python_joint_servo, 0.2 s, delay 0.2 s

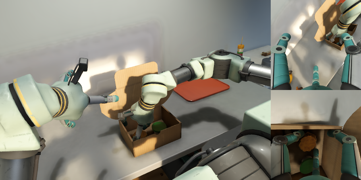R joints 92 -11 -90 86 -139 94 -82, 473 223 47, 35 24 -91, 86 -47 21, 73, tips 0 -45 146, 38 22 147, -38 23 147. L joints 25 71 36 125 -113 110 -118, 389 383 294, 74 -45 -50, -53 -85 -2, 142, tips 0 82 147, 71 -41 147, -71 -41 147. Torso joints 266. Base. Camera -84 423 554, 81 -32 -48, -42 -90 -10
right.servo_j([1.610, -0.200, -1.573, 1.496, -2.420, 1.638, -1.438])
right.gripper.move(0.073)
right.move_thumb(0.000, -0.045, 0.146)
right.move_index(0.038, 0.022, 0.147)
right.move_middle(-0.038, 0.023, 0.147)
left.servo_j([0.440, 1.238, 0.623, 2.188, -1.976, 1.923, -2.056])
left.gripper.move(0.142)
left.move_thumb(0.000, 0.082, 0.147)
left.move_index(0.071, -0.041, 0.147)
left.move_middle(-0.071, -0.041, 0.147)
torso.move(0.266)
base.move(0.000, 0.000, 0.000)

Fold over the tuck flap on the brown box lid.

right.servo_j([1.646, -0.178, -1.534, 1.525, -2.405, 1.684, -1.461])
right.move_middle(-0.039, 0.023, 0.147)
left.servo_j([0.610, 1.331, 0.321, 2.117, -1.885, 1.782, -1.994])
torso.move(0.264)
